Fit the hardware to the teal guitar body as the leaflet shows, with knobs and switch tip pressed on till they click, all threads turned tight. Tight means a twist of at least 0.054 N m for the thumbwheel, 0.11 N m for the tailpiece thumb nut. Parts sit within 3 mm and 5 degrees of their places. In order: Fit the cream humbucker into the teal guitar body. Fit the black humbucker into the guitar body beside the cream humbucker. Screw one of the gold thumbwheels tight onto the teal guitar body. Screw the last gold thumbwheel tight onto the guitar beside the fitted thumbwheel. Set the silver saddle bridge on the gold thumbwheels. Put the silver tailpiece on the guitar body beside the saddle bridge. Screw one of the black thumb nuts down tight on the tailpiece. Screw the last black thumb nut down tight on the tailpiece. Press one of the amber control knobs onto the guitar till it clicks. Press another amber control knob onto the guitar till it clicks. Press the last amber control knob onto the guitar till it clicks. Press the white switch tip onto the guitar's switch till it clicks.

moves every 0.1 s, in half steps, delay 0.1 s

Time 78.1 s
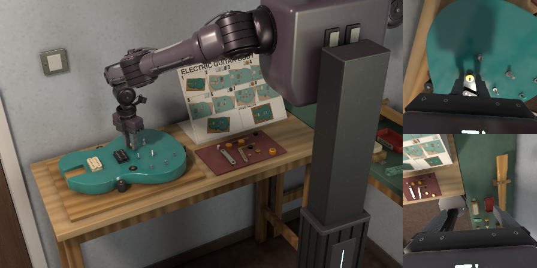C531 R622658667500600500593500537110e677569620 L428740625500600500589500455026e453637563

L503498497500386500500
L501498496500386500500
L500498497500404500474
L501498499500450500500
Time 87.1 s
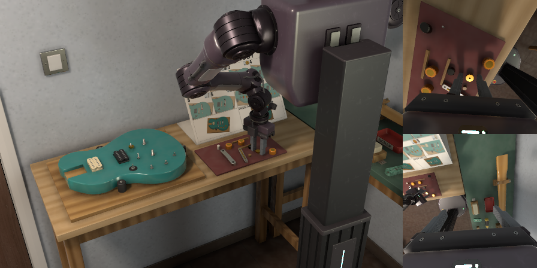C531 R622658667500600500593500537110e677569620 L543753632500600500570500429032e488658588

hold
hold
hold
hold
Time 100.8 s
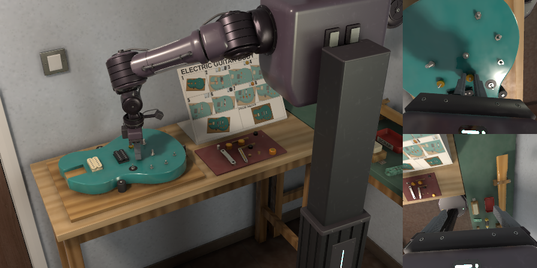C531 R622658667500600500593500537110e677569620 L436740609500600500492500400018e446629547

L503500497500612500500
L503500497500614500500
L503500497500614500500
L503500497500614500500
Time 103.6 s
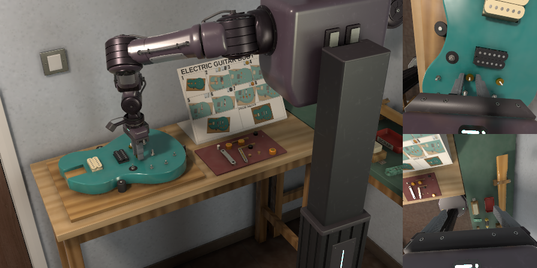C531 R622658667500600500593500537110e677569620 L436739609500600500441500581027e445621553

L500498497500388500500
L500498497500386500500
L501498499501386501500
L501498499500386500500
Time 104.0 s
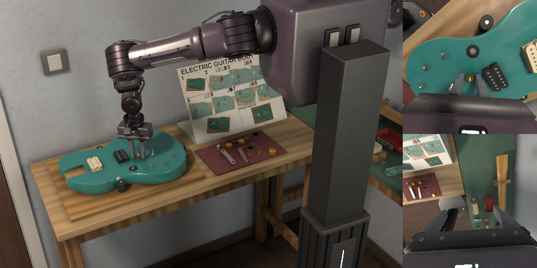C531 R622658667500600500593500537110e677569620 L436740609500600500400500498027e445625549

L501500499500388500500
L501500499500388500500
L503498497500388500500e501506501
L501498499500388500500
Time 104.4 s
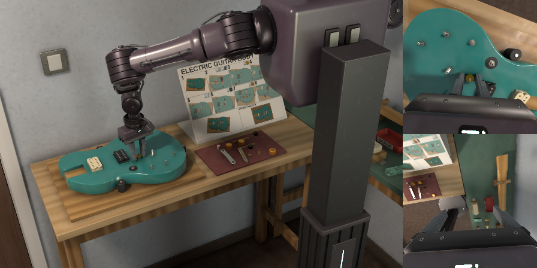C531 R622658667500600500593500537110e677569620 L436740609500600500429500430027e446627548

L503498500500386500500
L503500497500386500500
L501498499500386500500
L501498499500388500500
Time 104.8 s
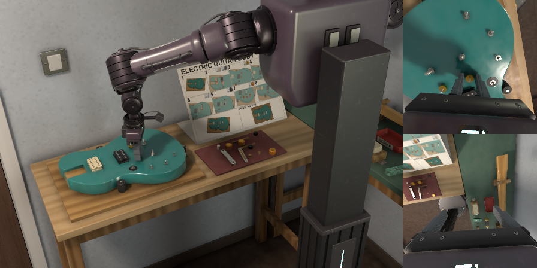C531 R622658667500600500593500537110e677570620 L436740609500600500508500400027e446629547

L501498499500388500500
L500498497500386500500
L501498499500386500500
L501500499500388500500
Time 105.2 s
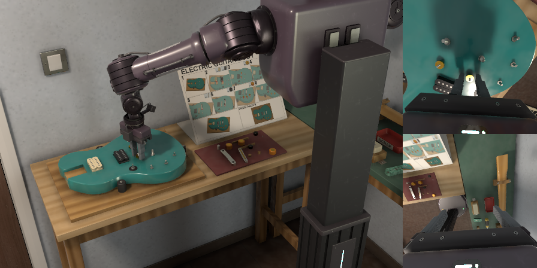C531 R622658667500600500593500537110e677570620 L436740609500600500587500450027e447633545

L501500499500388500500e504508501
L500498497500386500500
L501498499500386500474
L503498497500418500500
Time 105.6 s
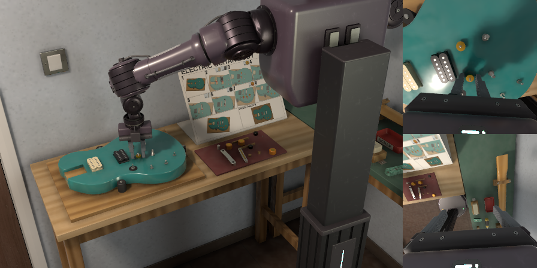C531 R622658667500600500593500537110e677569620 L436740609500600500597500524027e448634545

L503498497500464500500
L501498499
hold
hold
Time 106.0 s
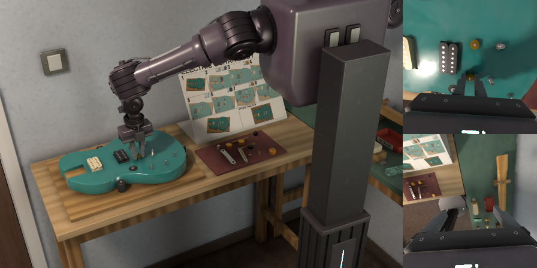C531 R622658667500600500593500537110e677569620 L436740609500600500587500549018e449636544

hold
L501498499503530500500
L501498499501576501500
L501498499500606500500
L501498499500612500500
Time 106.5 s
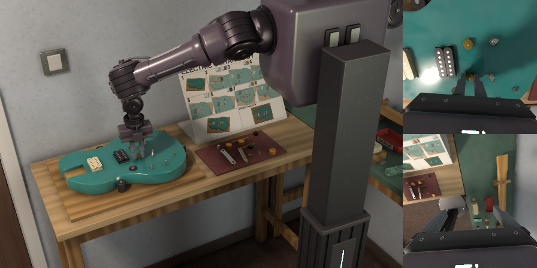C531 R622658667500600500593500537110e677569620 L436740609500600500599500512017e448634544

L503498500500612500500
L503498500500614500500e496486516
L503498500500614500500
L503498500500614500500
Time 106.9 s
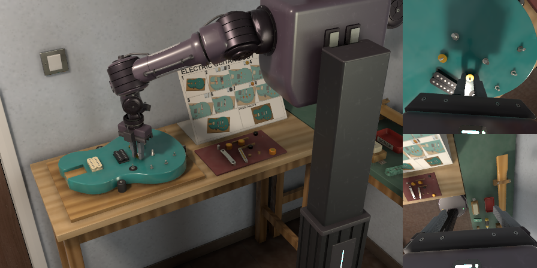C531 R622658667500600500593500537110e677569620 L436740609500600500574500432017e447631546

L504498499500614500500
L504498499500612500500
L504498499500612500500
L504498499500614500500
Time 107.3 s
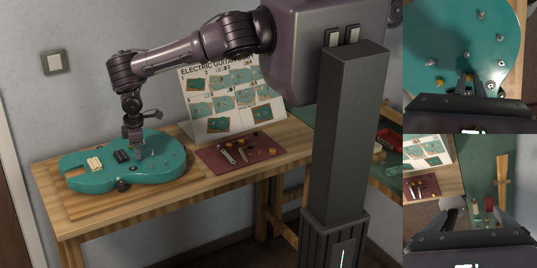C531 R622658667500600500593500537110e677569620 L436740609500600500507500400017e446630547

L504498499500614500500
L503498497500614500500
L504498496500614500500e497486514
L504498496501612501500
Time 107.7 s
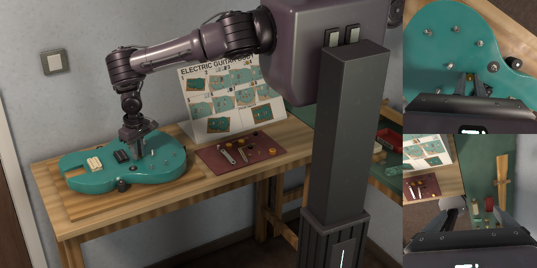C531 R622658667500600500593500537110e677569620 L436740609500600500421501438017e446626549

L503498497501612501500
L503498497499614501500
L503498497499614501500
L501498496500612500500
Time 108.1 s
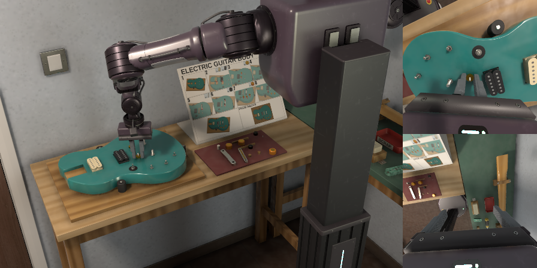C531 R622658667500600500593500537110e677569620 L436740609500600500402500520017e445624551

L501498496500614500500
L501498496501612501500e498484516
L501498496501582501500
L500498497500538500500
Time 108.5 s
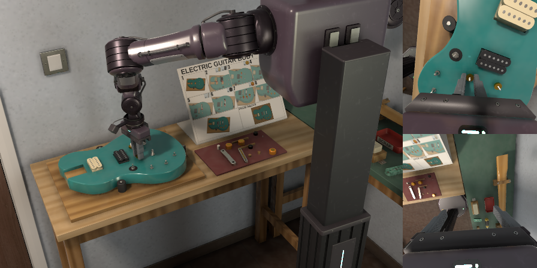C531 R622658667500600500593500537110e677569620 L436740609500600501448500586017e445621552

hold
hold
L500498497501498501510
L500498497501498501509
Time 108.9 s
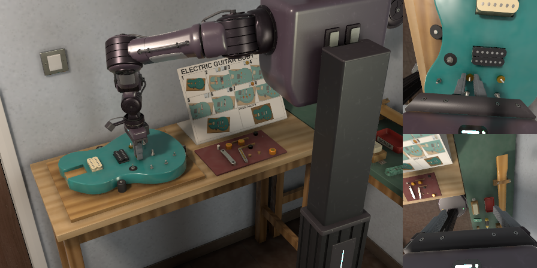C531 R622658667500600500593500537110e677569620 L436740609501600500457500590017e445621553

hold
hold
hold
L501498499500500500500
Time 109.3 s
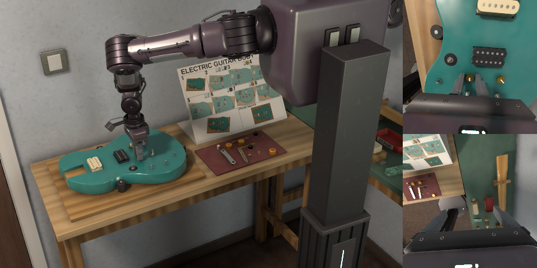C531 R622658667500600500593500537110e677569620 L436740609500600500456500590026e445621552

L503498500500490500500
L503498500500448500500
L501500499500406500500
L500500497500390500500
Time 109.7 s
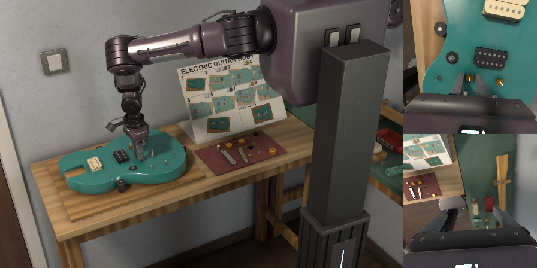C531 R622658667500600500593500537110e677569620 L436740609500600500441500581026e445621552

L501498499500388500500
L500498497500386500500
L501498499500386500500
L501498499500388500500
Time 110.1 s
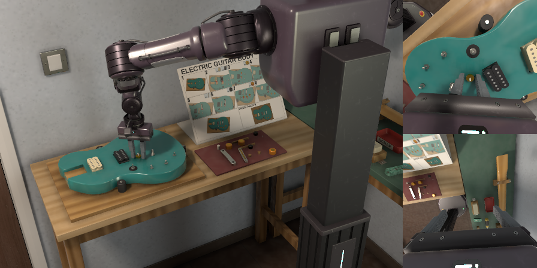C531 R622658667500600500593500537110e677569620 L436740609500600500400500509026e445625550

L501498499500388500500
L501498499500386500500
L501498499500386500500e503508500
L503500497500388500500
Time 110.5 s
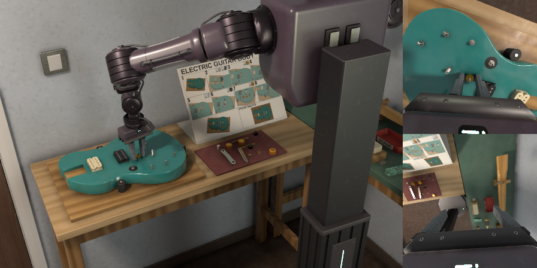C531 R622658667500600500593500537110e677569620 L436740609500600500429500430026e446628548

L501500499500388500500
L501498499500386500500
L501498499500386500500
L503498497500388500500
